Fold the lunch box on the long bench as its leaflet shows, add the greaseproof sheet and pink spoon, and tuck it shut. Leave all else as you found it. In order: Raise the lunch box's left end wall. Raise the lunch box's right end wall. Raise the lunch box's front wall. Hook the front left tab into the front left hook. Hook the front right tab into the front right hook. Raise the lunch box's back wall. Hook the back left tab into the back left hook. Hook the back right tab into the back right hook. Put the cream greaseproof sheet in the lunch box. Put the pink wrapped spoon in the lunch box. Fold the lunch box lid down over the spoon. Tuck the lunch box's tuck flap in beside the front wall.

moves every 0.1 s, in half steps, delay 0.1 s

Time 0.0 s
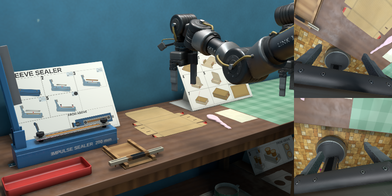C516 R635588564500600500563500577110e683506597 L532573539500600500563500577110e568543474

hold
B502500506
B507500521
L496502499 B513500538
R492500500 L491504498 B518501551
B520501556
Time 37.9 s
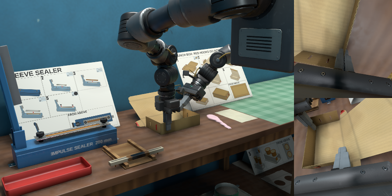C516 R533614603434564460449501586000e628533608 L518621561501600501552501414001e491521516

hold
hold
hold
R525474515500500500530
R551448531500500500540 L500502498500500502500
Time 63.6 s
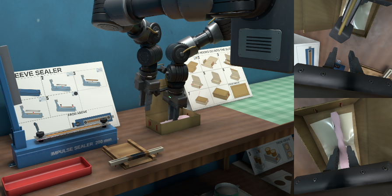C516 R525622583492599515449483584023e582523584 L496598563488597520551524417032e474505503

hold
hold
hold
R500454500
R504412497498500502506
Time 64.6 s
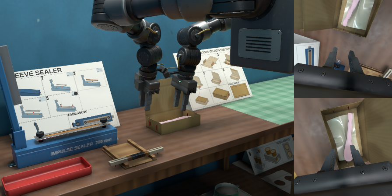C516 R533603577480598503449486585040e598513601 L496598563488597520551524417032e474505503

R564438536473496528500 L560472507505502503500
R554446559475496527500 L577464508507502503500
R541454574475496527500 L581464509507500505500
R521464586473496530500 L579466509505500505500e544470549
R504476593473496530500 L577464509505500505500e555454554
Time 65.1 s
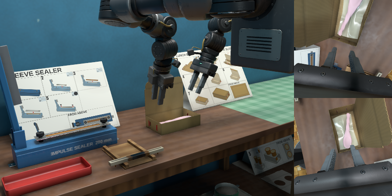C516 R548589588457589481449494586040e635512616 L511591564485596525550529418035e480502509

R479486592475498527500 L577466508505502503500e561444553
R459490585477498527500 L573468508507502503500e562442547
R469496551485498517500 L544480504e545462532
R485496519495500507500 L516490501e519484513
hold
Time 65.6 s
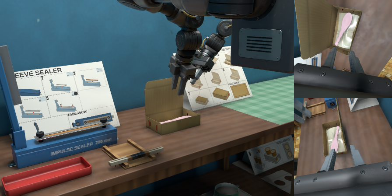C516 R544585609440571463447500585040e643516616 L529583567482594530548535419035e494490521

L497500496500500500500
hold
hold
R480526492500502500494
R460548483500502500486
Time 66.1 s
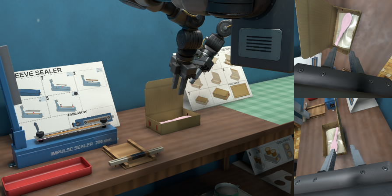C516 R543585609440571463448500585040e643516616 L529583566482594529548535419035e494489521

R460548481
R471530487500500500466
R488514492
R497504496
hold
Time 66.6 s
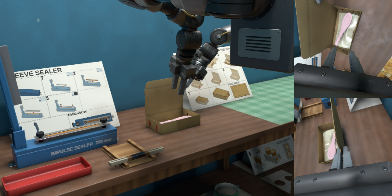C516 R536593606439571463448500586001e635522614 L528583566482594529548534419035e494489521

R502500500502500502500 L502500502
R504502491511500506500 L509502504502500500500
R509502484523500514500 L520502506502500502500
R517506472539500523500e564518502 L526502509505500503500
R522510467548500529500e573528496 L528502509505500503500
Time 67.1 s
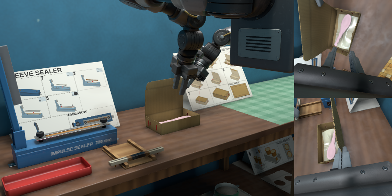C516 R536594604436570469449490585001e640523614 L530584567482594530548535420035e496490523

R523518461555500534500e573546486 L524502508504500501500
R521522459560500535500 L524502510504500501500
R521528461560500535500 L522502510505500503500
R520530468560500535500 L521506512
R518532476553500531500 L499520529502500502500
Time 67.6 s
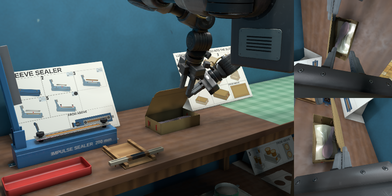C516 R542598595417555501459438567001e657536610 L537584569480592534547540421035e502491527

R515530481546500526500 L480534545
R508524488535502522500 L478546533
R504518491526502517500 L490550510
R503514493518500511500e496528480 L503556493
R503510495516500507500e493520487 L506558489
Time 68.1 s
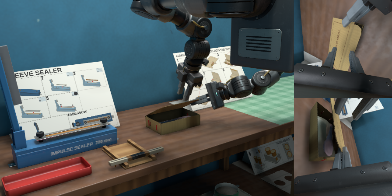C516 R545604591407532517476411540001e662553598 L535593576479591535547540422035e504499527

R503508495511500506500e496516489 L502552498
R501506496507500505500 L495544507
R500504498505500503500 L491530514
R499502496505500503500 L489522516
R499502496505500503500 L492516512
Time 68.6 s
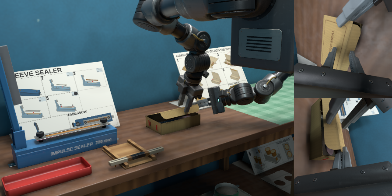C516 R545606590405525521482406530001e662557595 L535605577479591535547541422035e505508527

R501504496505498503500 L495512505e504504501
R501508494507498507500 L498512500e504504501
R501510494512498508500 L500514498e504506501
R503512493514498508500 L502516498
R503510495514498508500 L502514498
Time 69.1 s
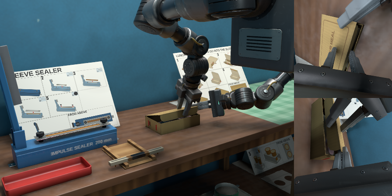C516 R545608590404519523486404523001e661561592 L534609577479592535547540422035e505510527

hold
R501504496
hold
hold
R502500498500498500510 L505500493493500495515
